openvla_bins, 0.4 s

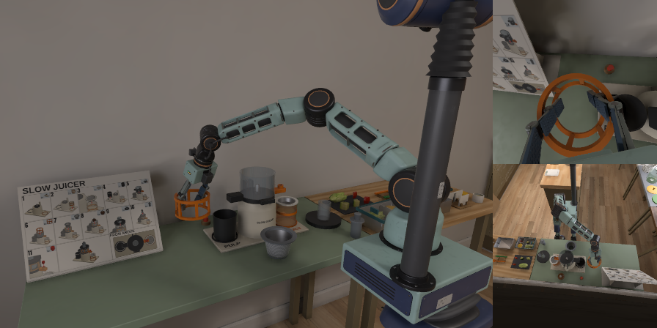R -203 139 1217, -31 79 52, 67 -20 71, 76. Base. Camera 1401, 1 -96 -29

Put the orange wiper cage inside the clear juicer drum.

168 64 130 129 148 134 145 128 128 128
